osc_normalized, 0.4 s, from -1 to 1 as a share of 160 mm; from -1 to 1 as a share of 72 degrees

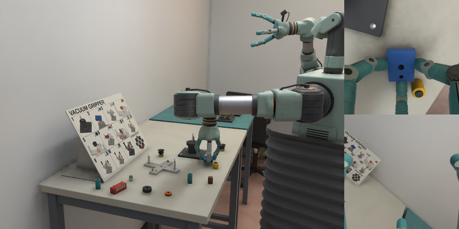R 424 -218 561, 82 57 -7, 58 -81 12, 142, tips 0 -82 147, 71 41 147, -71 41 147. L 443 126 28, 0 0 -100, -42 -91 0, 35, tips 0 28 146, 25 -15 146, -17 -10 145. Base. Camera -241 1242 538, 60 -76 -24, -78 -62 1

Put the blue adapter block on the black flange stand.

[-0.002, 0.001, 0.001, 0.000, 0.000, 0.000, -1.00, 0.000, 0.000, 0.000, 0.000, 0.000, 0.000, 0.000, 0.000, 0.000, 0.246, 0.037, 0.287, 0.001, 0.000, 0.474, 0.72, 0.000, 0.000, 0.000, 0.000, 0.000, 0.000, 0.000, 0.000, 0.000, 0.000, 0.000, 0.000]
